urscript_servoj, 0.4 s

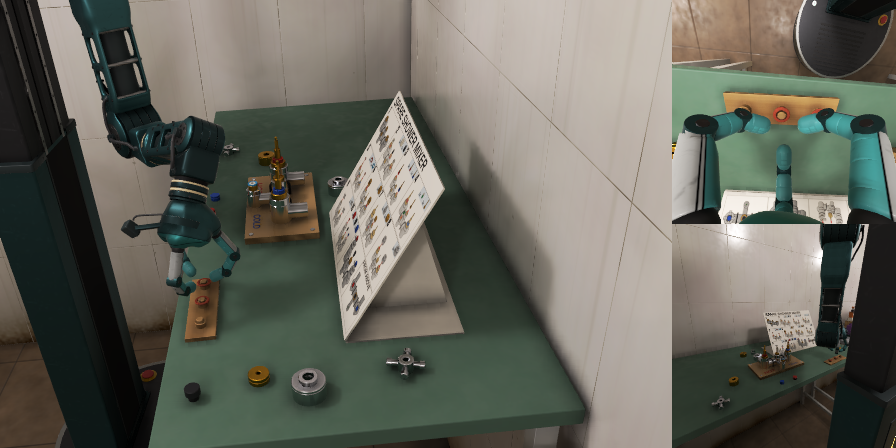R joints 50 3 107 -34 -88 -125, 255 -300 905, 0 1 -100, 34 94 1, 35, tips 0 -26 137, 23 13 137, -22 13 137. Torso joints 786. Base. Camera 519 -1222 1544, -3 86 -50, 100 0 -5
servoj([0.8674, 0.0455, 1.8730, -0.5871, -1.5404, -2.1894])
rq_move(194)
set_thumb([0.000, -0.026, 0.137])
set_index([0.023, 0.013, 0.137])
set_middle([-0.022, 0.013, 0.137])
set_torso([0.786])
set_base([0.000, 0.000, 0.0000])

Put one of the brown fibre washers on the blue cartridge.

servoj([0.8717, 0.0517, 1.8622, -0.5916, -1.5294, -2.1898])
set_thumb([0.000, -0.025, 0.137])
set_base([0.000, 0.000, 0.0001])
